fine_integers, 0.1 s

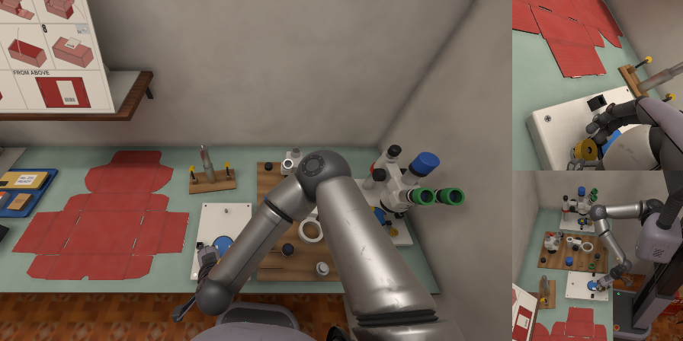R 248 143 47, 0 0 -100, 89 46 0, 30, tips 15 16 105, 20 60 105, 5 59 105, -8 34 55. Base. Camera 123 6 683, 59 5 -81, 8 -100 0
24808,14333,4699,16291,26843,47,3035,1498,1638,10472,2018,5959,10477,522,5907,10461,-823,3390,5522,0,0,0

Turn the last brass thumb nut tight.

24657,14067,4671,10358,29655,58,2742,1347,1915,10448,1956,5925,10493,542,5923,10511,-825,3360,5506,-9,-16,-3
